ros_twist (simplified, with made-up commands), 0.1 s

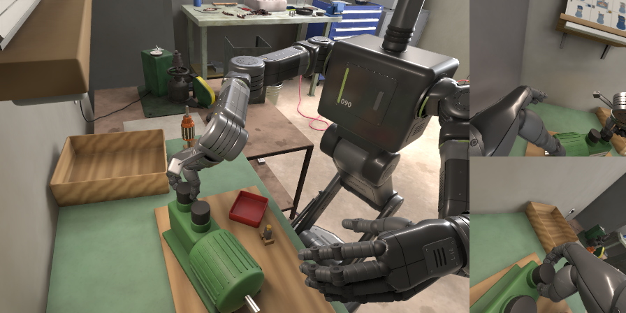R 602 -87 181, 0 0 -100, 20 -98 0, 39, tips 15 20 125, 24 74 126, 6 74 126, -10 40 66, -21 39 59. L 566 267 350, 20 -79 -58, -97 -11 -20, 96, tips 15 12 123, 21 -106 124, 4 -106 125, -13 -107 122, -28 -104 102. Base. Camera 831 371 670, -51 -62 -60, -80 60 6

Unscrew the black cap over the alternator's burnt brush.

right_twist: {linear: {x: 0.003, y: -0.008, z: 0.001}, angular: {x: 0.02, y: 0.03, z: 1.88}}
right_gripper: {position: 0.020}
right_thumb: {thumb_x: 0.003, thumb_y: 0.045, thumb_z: -0.011}
right_index: {index_x: -0.003, index_y: -0.027, index_z: -0.006}
right_middle: {middle_x: 0.003, middle_y: -0.024, middle_z: -0.006}
right_ring: {ring_x: 0.000, ring_y: 0.000, ring_z: 0.000}
right_little: {little_x: 0.005, little_y: 0.000, little_z: -0.010}
left_twist: {linear: {x: 0.000, y: 0.000, z: 0.000}, angular: {x: 0.00, y: 0.00, z: 0.00}}
left_gripper: {position: 0.096}
left_thumb: {thumb_x: 0.000, thumb_y: 0.000, thumb_z: 0.000}
left_index: {index_x: 0.000, index_y: 0.000, index_z: 0.000}
left_middle: {middle_x: 0.000, middle_y: 0.000, middle_z: 0.000}
left_ring: {ring_x: 0.000, ring_y: 0.000, ring_z: 0.000}
left_little: {little_x: 0.000, little_y: 0.000, little_z: 0.000}
cmd_vel: {linear: {x: 0.000, y: 0.000}, angular: {z: 0.00}}
